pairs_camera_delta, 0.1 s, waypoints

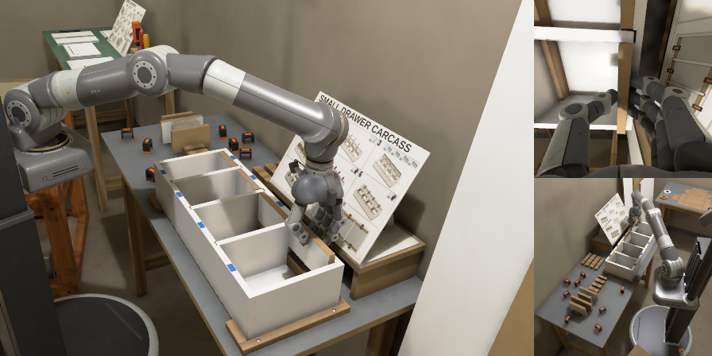R 105 133 1127, -4 86 50, 88 -21 43, 14, tips 0 -20 176, 30 17 178, 0 18 178, -30 18 178. Base. Camera 835, 5 -86 -50

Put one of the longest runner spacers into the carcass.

position x=-3 y=+4 z=+1 rotation rx=+6.5 ry=+6.3 rz=-10.4 grip=-14 thumb thumb_x=+0 thumb_y=+7 thumb_z=-2 index index_x=+0 index_y=-4 index_z=-1 middle middle_x=+0 middle_y=-5 middle_z=-2 ring ring_x=+0 ring_y=-6 ring_z=-2 | base forward=-1 left=+0 turn_left=+0.0
